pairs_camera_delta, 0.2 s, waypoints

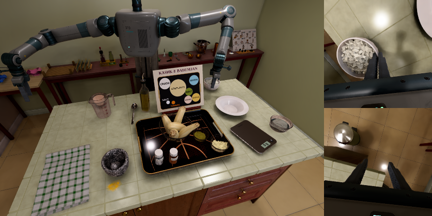R -908 -77 1070, -13 79 60, -37 -60 71, 64. L 423 -183 1322, 4 65 76, -16 75 -64, 5. Base. Camera 777, -1 -76 -65

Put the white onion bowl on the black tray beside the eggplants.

R: position x=+0 y=+0 z=+0 rotation rx=-0.1 ry=+0.0 rz=+0.0 | L: position x=+0 y=-1 z=-1 rotation rx=+0.4 ry=+0.1 rz=+0.0 grip=-5 | base forward=+0 left=+0 turn_left=+0.0
